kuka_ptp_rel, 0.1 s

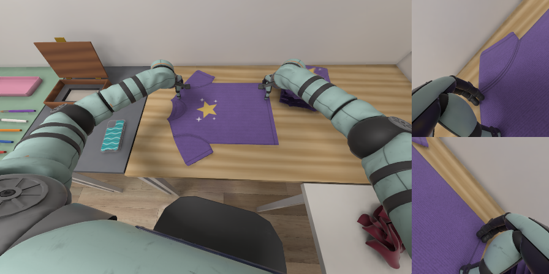R joints 76 25 -65 47 67 -54 48, 700 -89 17, 0 0 -100, 98 21 0, 50, tips 13 8 105, 18 71 105, 4 70 105. L joints 51 51 -45 85 55 -75 77, 620 289 17, 0 0 -100, -98 -21 0, 49, tips 13 -9 105, 18 -71 106, 4 -71 105. Torso joints 214. Base. Head 15 52. Camera 147 20 538, 45 16 -88, 25 -97 -4

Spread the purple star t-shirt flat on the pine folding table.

R: PTP_REL {A1 -0.05, A2 -0.05, A3 0.01, A4 -0.17, A5 -0.01, A6 0.15, A7 -0.17}
R: GRIP(49.7)
L: PTP_REL {A1 -0.03, A2 -0.04, A3 -0.02, A4 -0.06, A5 -0.07, A6 0.08, A7 -0.02}
L: GRIP(49.6)
